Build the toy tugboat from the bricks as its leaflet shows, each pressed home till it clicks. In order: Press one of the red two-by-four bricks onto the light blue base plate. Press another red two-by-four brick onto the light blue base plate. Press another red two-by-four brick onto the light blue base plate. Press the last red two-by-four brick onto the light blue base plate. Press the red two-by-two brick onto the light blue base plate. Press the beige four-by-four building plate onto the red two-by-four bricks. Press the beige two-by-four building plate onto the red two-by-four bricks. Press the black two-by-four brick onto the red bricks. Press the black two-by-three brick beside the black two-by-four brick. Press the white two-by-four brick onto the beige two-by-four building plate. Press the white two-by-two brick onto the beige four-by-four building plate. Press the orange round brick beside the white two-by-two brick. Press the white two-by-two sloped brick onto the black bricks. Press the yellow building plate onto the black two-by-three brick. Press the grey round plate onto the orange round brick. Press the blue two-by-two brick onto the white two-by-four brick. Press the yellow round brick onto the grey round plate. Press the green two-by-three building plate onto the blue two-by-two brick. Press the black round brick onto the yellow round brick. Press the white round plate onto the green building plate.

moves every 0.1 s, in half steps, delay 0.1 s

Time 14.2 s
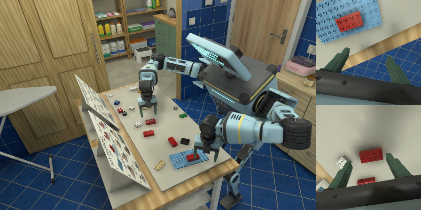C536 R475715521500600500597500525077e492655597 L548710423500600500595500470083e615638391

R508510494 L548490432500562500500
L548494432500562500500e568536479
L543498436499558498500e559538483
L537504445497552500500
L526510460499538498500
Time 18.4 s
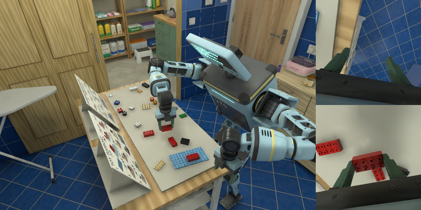C536 R506714483500600501597500526062e490650558 L564710401500600500553500415083e639650384

R577500402499496498500e529496392
R579504403e539494389
R577506404498498501500
R568510416498498501500
R554512430
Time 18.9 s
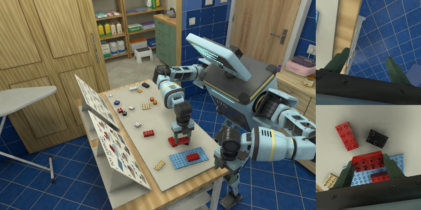C536 R528715457500600501596500529062e501650530 L564710401500600500553500415083e639650384

R535514453
R520514473
R509508489
hold
hold
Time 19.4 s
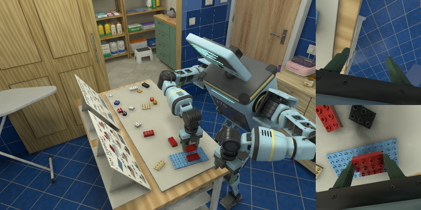C536 R533718450500600500596500529062e506653522 L564710401500600500553500415083e639650384

R498506494497498500500
R498514490
R500518493
R500518497
R500518500
R500520500
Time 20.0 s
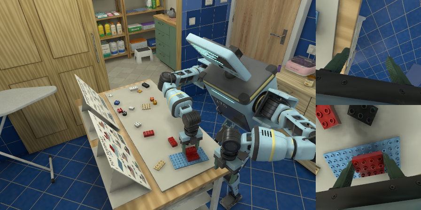C536 R533722448500600499596500530062e506655521 L564710401500600500553500415083e639650384

R498518497
R498514494
R502508496
R505506497
R506504498497500500500
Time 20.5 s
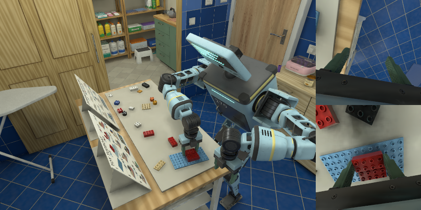C536 R533724448500600500596500530062e506657520 L564709401500600500553500415083e639650384

R507506500
R503518500
R500530500
R500538500
R500544500
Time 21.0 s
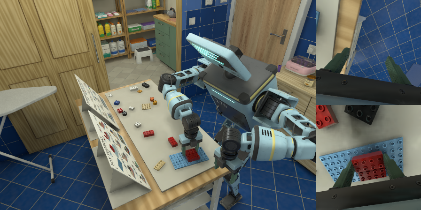C536 R533725448500600498596500530062e506657521 L564709401500600500553500415083e639650384

hold
R500540500
R500526500
R500512500
R500508500
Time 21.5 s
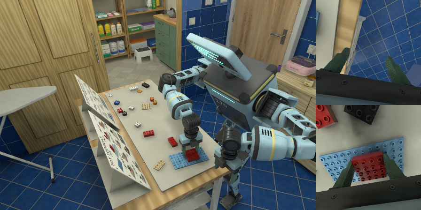C536 R533725448500600498596501530062e506657521 L564710401500600500553500415083e639650384

L499500498
hold
hold
R500500500
R503490500
R501478502
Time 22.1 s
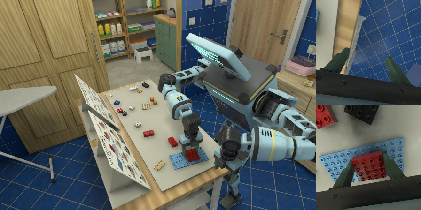C536 R533724448500600498596500530062e506657521 L564710401500600500553500415083e639650384

R499474506501500502500
R499488506
R500508503
R500520500
R499520498
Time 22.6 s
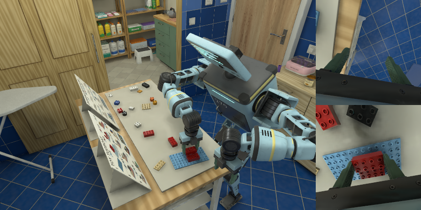C536 R533722449500600499596501530062e505655522 L564710401500600500553500415083e639650384

R499516496
R498514494
R501508494
R504508499
R506506501
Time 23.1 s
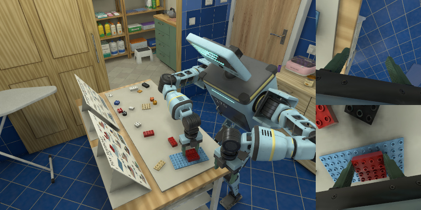C536 R533725448500600499596501529062e506657521 L564710401500600500553500415083e639650384

R505508504
R502518503
R500528503
R498534501e500512497
R498534501
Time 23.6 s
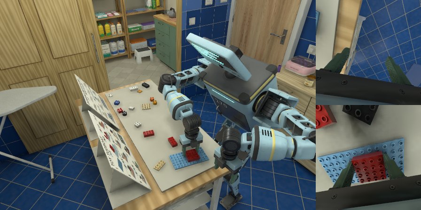C536 R533726448500600498596501530062e506658521 L564709401500600500553500415083e639650384

R498536501
R500532503
R500520503
R500508503
R498504501
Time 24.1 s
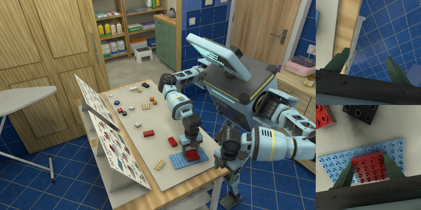C536 R533726448500600498596501530062e506657521 L564710401500600500553500415083e639650384

hold
hold
hold
R500500500500500500500
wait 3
R500500500500500500514
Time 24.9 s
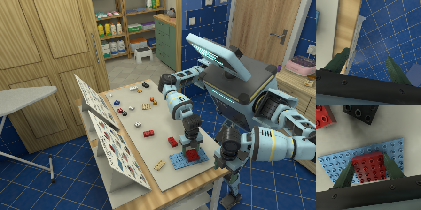C536 R533726448500600498596501530062e506657521 L564710401500600500553500415083e639650384

hold
hold
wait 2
R498494501
R497484502502500499500
R493474507
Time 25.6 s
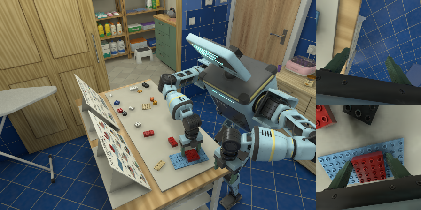C536 R533725448500600498596501530076e506657521 L564710401500600500553500415083e639650384

R485470513
R466470529
R443472545500502500500
R425478560
R415484570500502500506
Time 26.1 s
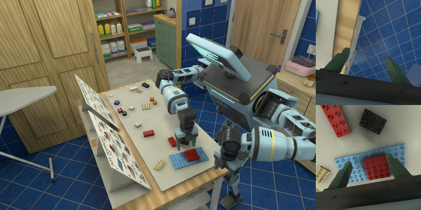C536 R524717456500600499596500529076e499652533 L564710401500600500553500415083e639650384

R411488572500504500500
R410492573503504500500e470494582
R410496573e476496578
R410498573502502499500e479502578
R410500573500504500500e482508576
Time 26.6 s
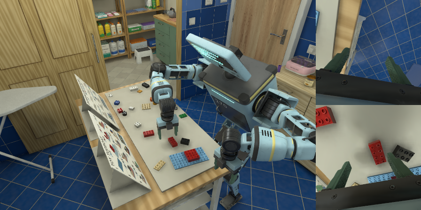C536 R499715475500600500596500527082e491652555 L564710401500600500553500415083e639650384

R410502570500504500500e488506570
R424510563
R438510551
R456512535501502502500
R475512520
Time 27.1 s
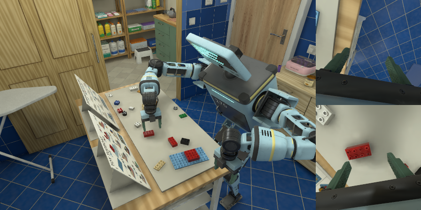C536 R478716492500600500597500524082e488654570 L564710401500600500553500415083e639650384

R489508508
hold
hold
R497508495
R494518492
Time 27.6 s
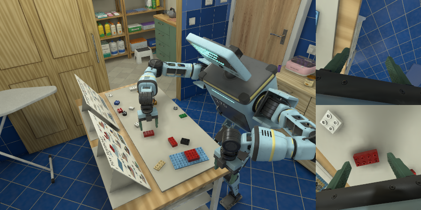C536 R476718494500600500597500524082e488655570 L564710401500600500553500415083e639650384

R495530489
R495538489500498500500
R495534493
R498524497
R500512500
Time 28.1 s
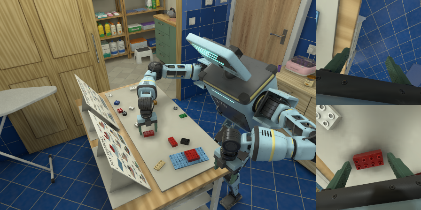C536 R475726491500600500597500525082e488660567 L564710401500600500553500415083e639650384

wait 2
R500500500500500500460
R500500500500500500460
R500500500500500500460
hold
R500500500500500500460
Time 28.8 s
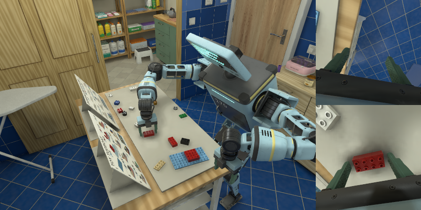C536 R475727491500600500597500525078e488660567 L564710401500600500553500415083e639650384

R500500500500500500460
R500500500500500500490
R500500500500500500490
R500500500500500500490
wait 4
R503492498500498500500
R510482493500494500500
R526472484500484500500
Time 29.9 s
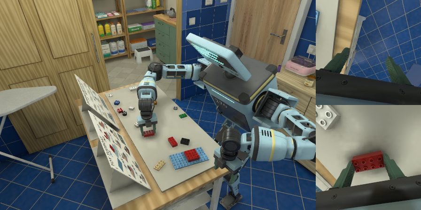C536 R476725491500600500596500527062e488659567 L564710401500600500553500415083e639650384

R543468475500472500500
R563466461500458500500e504478468
R579470452500448500500e509476454
R587472446500442500500
R590478447502442499500
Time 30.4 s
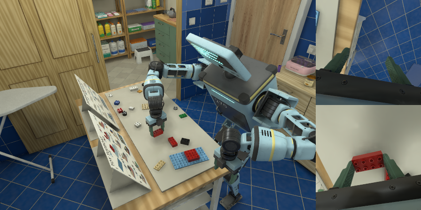C536 R493717480499600500578500563062e490654558 L564710401500600500553500415083e639651384

R592478443499440498500
R592486443499440498500
R592488443499440498500
R590492444500440500500
R590496444500440500500e533496428
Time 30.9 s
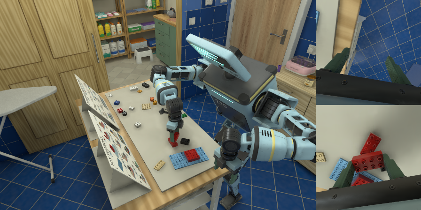C536 R516713466500600500537500593062e494653543 L564710401500600500553500415083e639651384

R590498444500442500500e539496426
R589502445499442498500e539504431
R585508447499444498500e542512431
R569516456500454500500e539512444
R555522466500464500500
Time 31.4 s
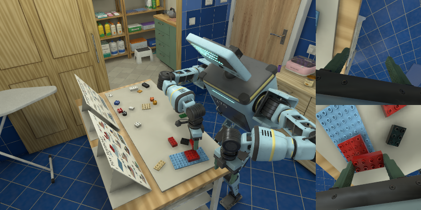C536 R542715451500600501480499598062e507654520 L564710401500600500553500415083e639650384

R532522480499478498500
R516520491499490498500
R505512497
hold
hold
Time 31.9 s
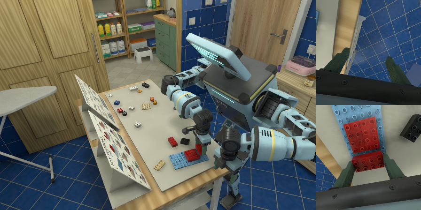C536 R547718448501600500470500595062e510657516 L564710401500600500553500415083e639650384

hold
R498514501
R498526501
R500528500
R500522500
R498516501
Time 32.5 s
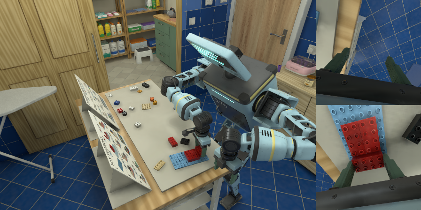C536 R547723448501600500470500595062e509660516 L564710401500600500553500415083e639650384

R494512502
R494510499
R495510496
R498508494
R501506494
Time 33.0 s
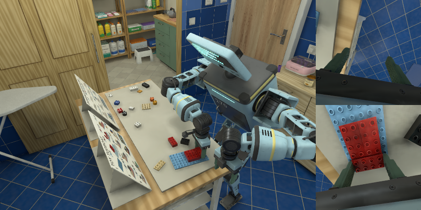C536 R546725448500600500470500595062e509660516 L564710401500600500553500415083e639650384

R500518497
R501530502
R500536503
R500538503500500500500
hold
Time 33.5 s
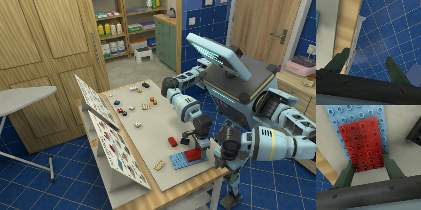C536 R546725448500600500470500595062e509661516 L564709401500600500553500415083e639650384

R501536502
R501522502
R501508502
R501506502
R501504502
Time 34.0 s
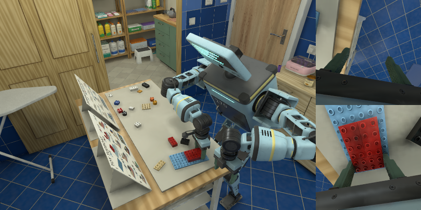C536 R546726448500600499470501595062e509661516 L564710401500600500553500415083e639650384

hold
hold
R500500500500500500500
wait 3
R500500500500500500514
hold
hold
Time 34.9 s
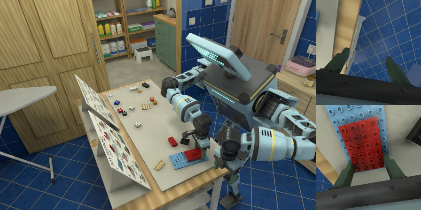C536 R546726448500600499470501595076e509661516 L564710401500600500553500415083e639650384

hold
hold
R500492500
R500482503502500499500
R492474510503502500500
R481468518501506502500
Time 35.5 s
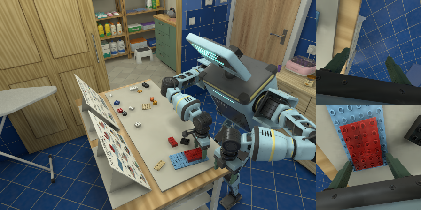C536 R546722448500600500471500596076e509659517 L564710401500600500553500415083e639650384

R459468536500514500500 L495496506
R437474556500520500500 L487492516
R421478572500524500500 L472490537500502500500
R413482581500528500475 L460492558500504500500
R409488583502530499500 L445494578500506500500e420476515
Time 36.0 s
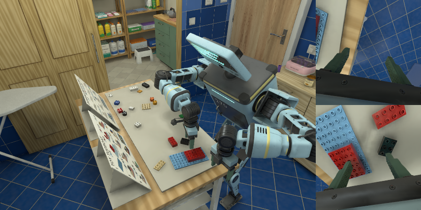C536 R531716462499600500487500599076e500655530 L560708406500600500552500415083e636649384

R407492583502530499500e462492602 L432498592500506500500e406470522
R407494583500530500500e469492602 L428502599500506500500e395472532
R407494583500530500500e476498602 L428504602500506500500
R409496583500528500500e484500599 L426506601500506500500
R409496583500530500500 L428506599500506500500
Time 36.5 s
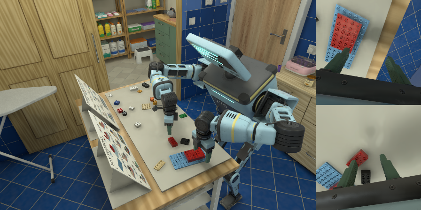C536 R502713486500600500518500598051e489654564 L539708435500600500547500412083e604641394

R407498583501530502500 L428510599501506502500
R405500584503530500500 L426514601501506502500
R407500583502530499500 L426516601500506500500e408508574
R408500582500530500500 L429518597500506500500e414508583
R409502583500528500500 L438522585501506502500
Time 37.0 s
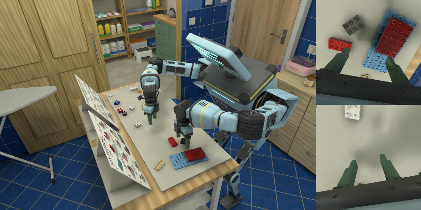C536 R477713509500600500545500589051e489657586 L519712462501600500542500409083e578643413

R408502582500528500500e512504555 L449524570501504502500
R408502582501530502500 L465524547
R408502582501530502500 L481522525498502501500
R407506583501530502500 L494514509
R405506581500530500500 L498504501
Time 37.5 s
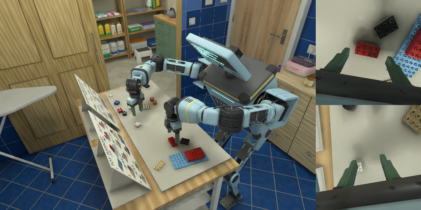C536 R451714532500600500568500573051e492659598 L511718474500600499539499408083e569647424

R408508582500530500500
R410508580501528502500e498502501
R420510571501524502500e495498489 L500500500
R431510558501522502500
R452510539501516502500
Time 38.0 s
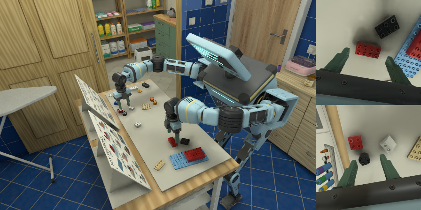C536 R428716552501600500584499554051e492661597 L511718474500600499539500408083e569647424

R472510522500508503500
R487506509
R495502503500502500500
hold
hold
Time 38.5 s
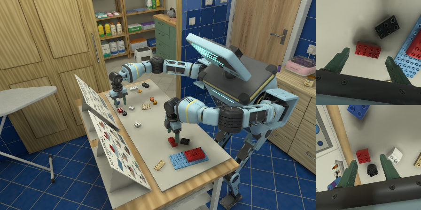C536 R424717555500600500586500550051e491661596 L511718474500600499539500408083e569647424

hold
hold
L500510500
L497520500
L497532500
L497540500
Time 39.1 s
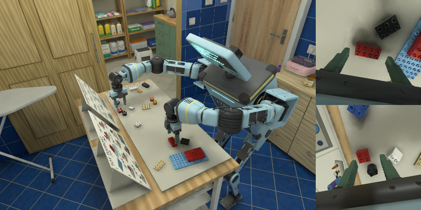C536 R424717555500600500586500550051e491661596 L511721473500600499539500408083e568649424

L497536500
L497524500
L500512500
L500504500
hold
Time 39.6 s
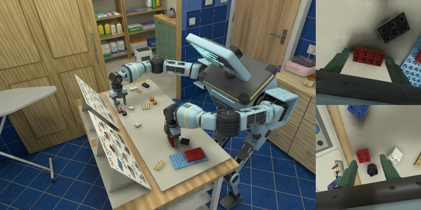C536 R424717555500600500586500550051e491661596 L511728474500600499539500408083e567653424

L500500500500500500460
L500500500500500500460
L500500500500500500460
L500500500500500500460
L500500500500500500490
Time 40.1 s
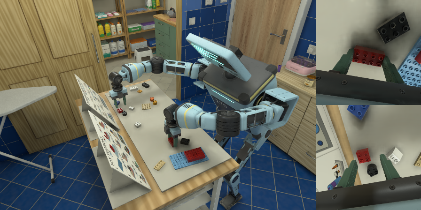C536 R424717555500600500586500550051e491661596 L511728473500600499539500408063e567653424

L500500500500500500490
L500500500500500500490
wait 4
L500490500
L502480496
L507464485501502502500
L511454470502504499500e523470477
L520452445502506499500
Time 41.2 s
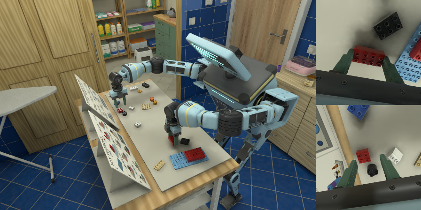C536 R424717555500600500586500550051e491661596 L512720470500600500538500407063e570649421

L528462422500508500500
L535478407500508500500
L535494407499508498500
L530508420499508498500
L522514438500506500500e538504464
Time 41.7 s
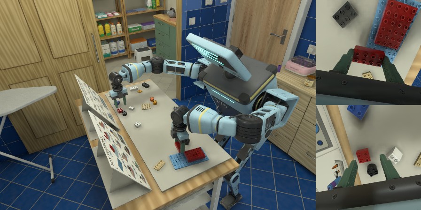C536 R425717555500600500586500550051e491661596 L520716448500600500531500405063e584647405

L514518461500504500500
L508516480
R500502500
L500502497
hold
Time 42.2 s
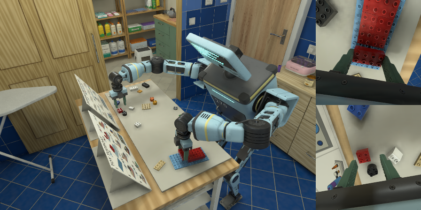C536 R425718555500600500586500550051e491661596 L522719442500600500529500404063e587648402

L500500500
L500502500
R493508497 L500514500
R488518494 L500526500
R487528492 L498528501
R488534494 L500522500
R492532496 L503516498
